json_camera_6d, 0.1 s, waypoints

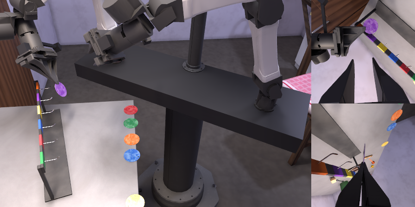R -307 -70 867, 37 93 -3, 87 -36 -32, 0. L -166 -126 767, -83 34 43, 41 91 6, 32. Camera 1480, 1 -76 -66
{"right": {"position": [-0.307, -0.070, 0.867], "rotation": [0.312, -0.094, 0.945, 0.875, -0.360, -0.325], "gripper": 0.000}, "left": {"position": [-0.166, -0.126, 0.767], "rotation": [0.370, -0.227, 0.901, 0.408, 0.911, 0.062], "gripper": 0.032}}

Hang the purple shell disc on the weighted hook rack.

{"right": {"position": [-0.316, -0.062, 0.869], "rotation": [0.291, -0.077, 0.954, 0.893, -0.335, -0.300], "gripper": 0.000}, "left": {"position": [-0.166, -0.126, 0.767], "rotation": [0.373, -0.227, 0.899, 0.406, 0.912, 0.062], "gripper": 0.032}}
